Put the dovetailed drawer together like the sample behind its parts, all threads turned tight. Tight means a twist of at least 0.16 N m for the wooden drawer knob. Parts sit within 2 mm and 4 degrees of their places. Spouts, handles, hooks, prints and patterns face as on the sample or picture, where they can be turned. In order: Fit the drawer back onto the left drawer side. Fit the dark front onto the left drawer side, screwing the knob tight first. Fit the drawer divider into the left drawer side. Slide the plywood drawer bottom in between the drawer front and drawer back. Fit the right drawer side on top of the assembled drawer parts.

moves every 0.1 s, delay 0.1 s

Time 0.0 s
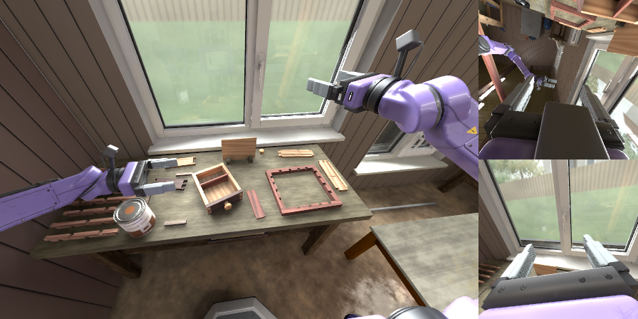C543 R556530364460507591591493540094e630563259 L453585329597507523476506597094e371552242 E493542

hold
B500500496
B500500487
B500500473
R502500500 L501500500 B500500459
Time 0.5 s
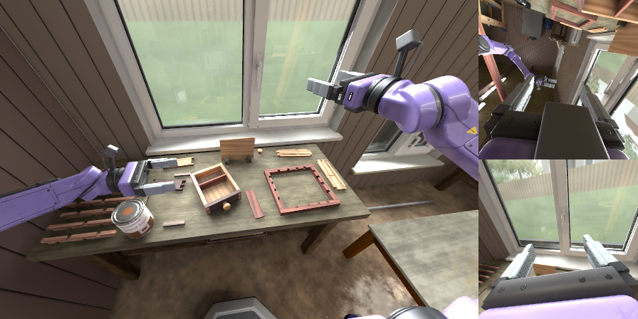C543 R556530364460507591591492540094e630563260 L453585329597507523476506597094e371552241 E493542

L502500500 B500500446
R502500499 B500500436
R502500499 B500500427
L501500500 B500500422
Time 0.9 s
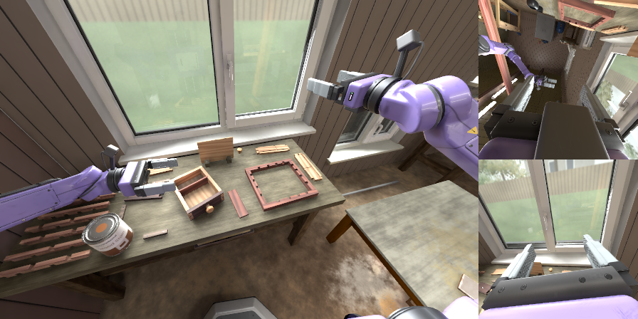C543 R557530364460507591591493540094e629563262 L453585329597507523476506597094e370552239 E493542

B500500418
B500500418
B500500419
L500499500 B500500424
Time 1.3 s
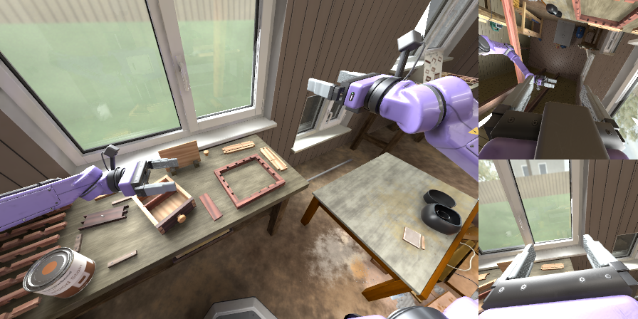C543 R557530364460507591591493540094e629563262 L453585329597507523476506597094e370552239 E493542

B500500430
B500500440
B500500451
B500500463
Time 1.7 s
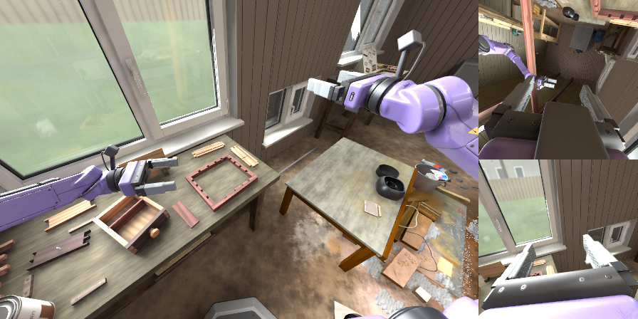C543 R557530364460507591591493540094e629563261 L453584329597507523476506597094e370552241 E493542

R498499500 B500500477
L498500499 B501500490
R497500501 B509500499
R498500501 B523500501
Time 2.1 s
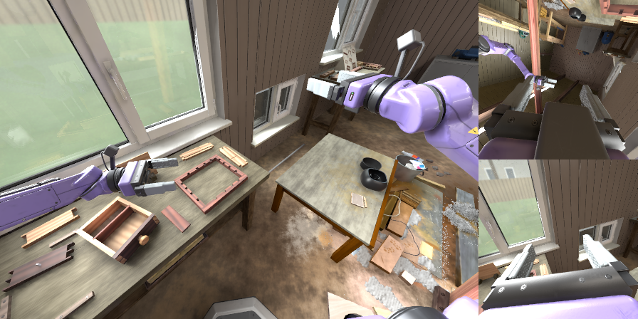C543 R557529364460507591591493540094e630563259 L453584329597507523476506597094e371552243 E493542

B540500501
B552500501
B560500501
B562500501
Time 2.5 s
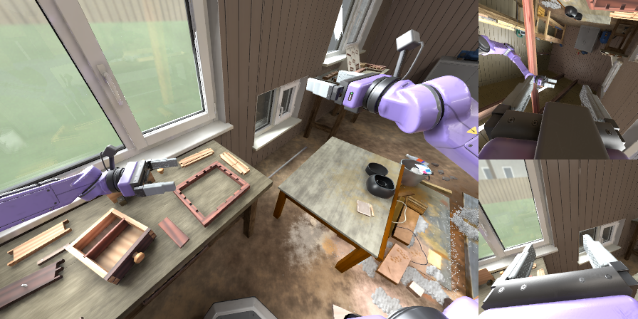C543 R556530364460507591591493540094e630563256 L453585329597507523476506597094e371552239 E493542

B559500501
B551500501
B538500500
B523500500
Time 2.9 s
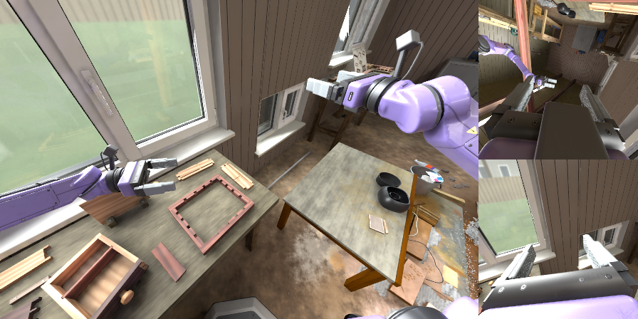C543 R556530364460507591591493540094e630563258 L453585329597507523476507597094e371552241 E493542

hold
hold
L500499498 B500500500
B503500500
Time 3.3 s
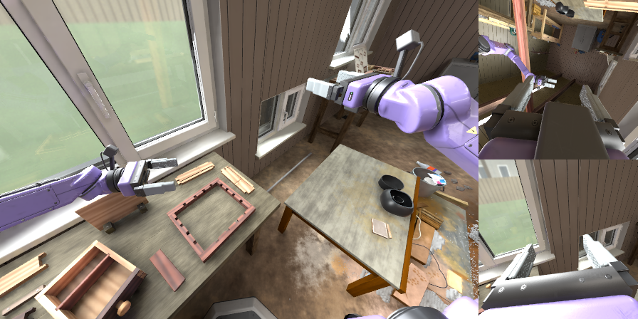C543 R556529364460507591591493540094e630563259 L453584329597507523476506597094e371552243 E493542

B504500500
B505500500
B506500500
B507500500
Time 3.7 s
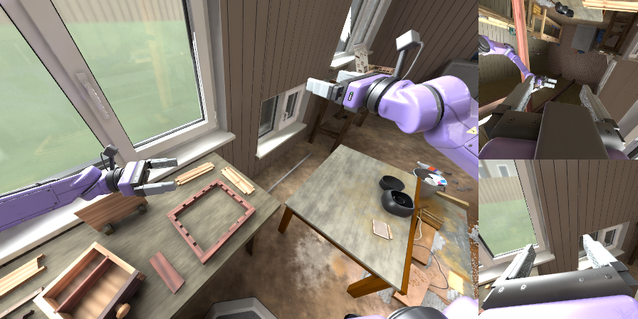C543 R556530364460507591591493540094e630563258 L453585329597507523476506597094e371552242 E493542

B507500500
B508500500
B509500500
B510500500
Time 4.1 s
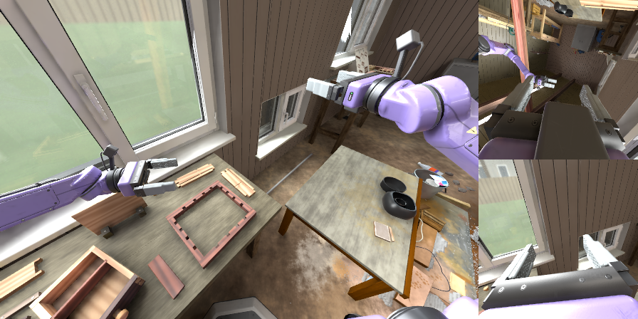C543 R556530364460507591591493540094e630563258 L453585329597507523476506597094e371552242 E493542

B510500500
B510500500
B511500500
B511500500
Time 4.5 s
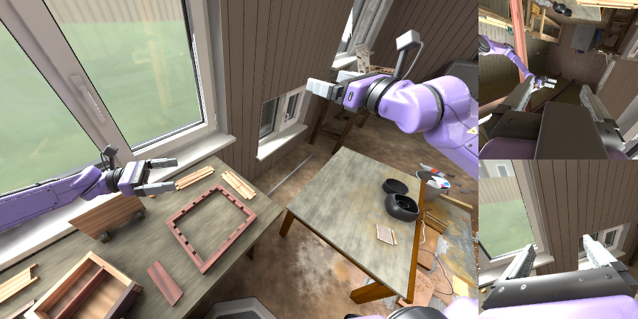C543 R556530364460507591591493540094e630563258 L453585329597507523476506597094e371552242 E493542

B512500500
B512500500
B512500500
B511500501
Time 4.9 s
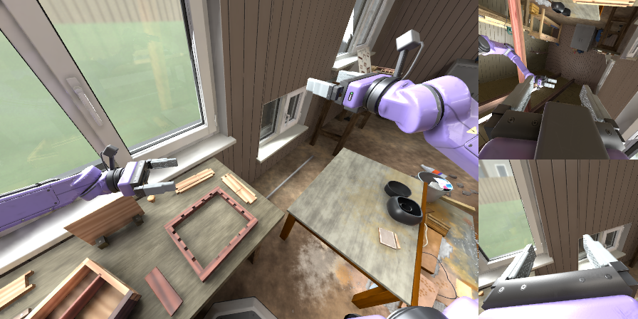C543 R556530364460507591591493540094e630563258 L453585329597507523476506597094e371552242 E493542

B511500501
B511500500
B511500500
B511500500
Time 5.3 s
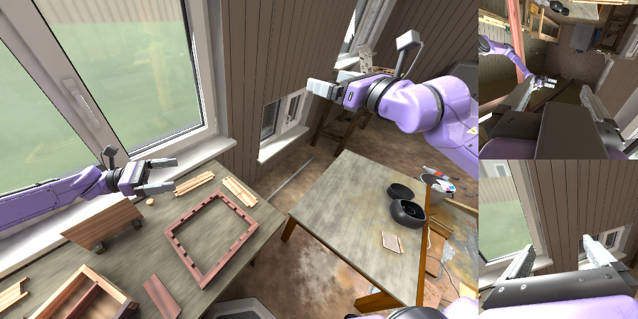C543 R556530364460507591591493540094e630563258 L453585329597507523476506597094e371552242 E493542

B511500500
B510500500
B509500500
B508500500
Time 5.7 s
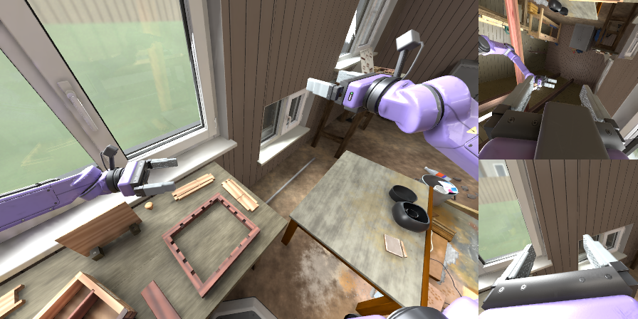C543 R556530364460507591591493540094e630563258 L453585329597507523476506597094e371552242 E493542

B507500500
B506500500
B506500500
B505500500
